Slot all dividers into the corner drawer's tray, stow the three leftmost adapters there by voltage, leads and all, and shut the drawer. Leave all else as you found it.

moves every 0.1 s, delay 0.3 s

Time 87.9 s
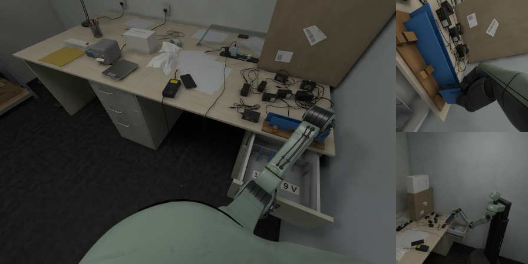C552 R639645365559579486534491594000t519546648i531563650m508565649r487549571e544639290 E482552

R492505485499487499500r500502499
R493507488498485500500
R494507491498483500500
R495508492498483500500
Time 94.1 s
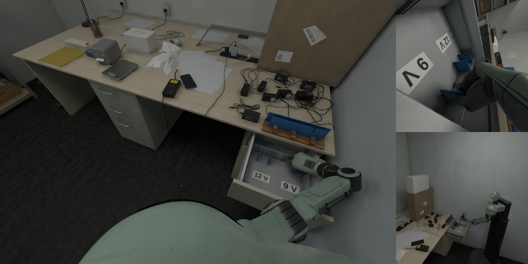C552 R630695351534580549416501555000t519545648i530562650m508565649r487552568e561634273 E482552

hold
R501501500
R501503500
R500504499
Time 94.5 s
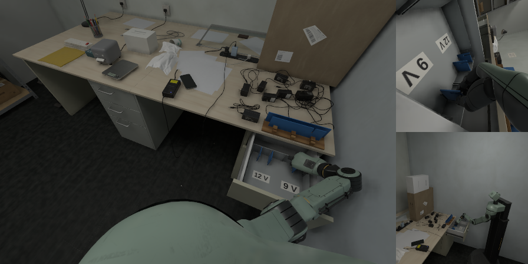C552 R629695351534580550416501555000t519545648i530562650m508565649r487552568e561634273 E482552

R500505499
R500504500
hold
hold
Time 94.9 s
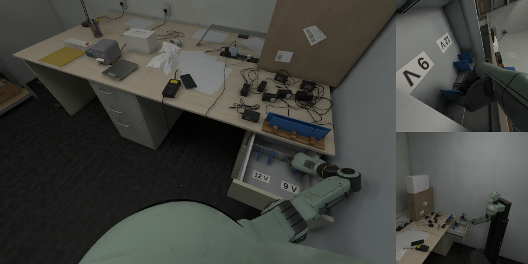C552 R629696351533580550416501555000t519545648i530562650m508565649r487552568e561634273 E482552

R500500500
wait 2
Rt502509497i499496498m500497499
Rt500501500i500499500m500499500
Rt500499500i500501500m500501500
Ri500501500
